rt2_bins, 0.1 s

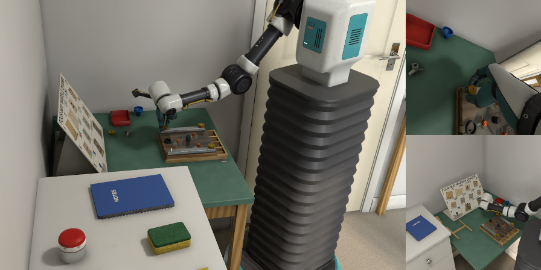R 410 -419 64, 1 0 -100, -77 -64 -1, 24, tips 15 27 124, 24 65 125, 6 67 125, -10 43 56, -22 42 51. Base. Camera 1337 1001 978, -55 -68 -49, -80 60 6

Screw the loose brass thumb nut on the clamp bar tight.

0 128 128 128 128 128 170 187 128 128 128 128 128 128 128 128 128 128 128 128 128 128 128 128 128 128
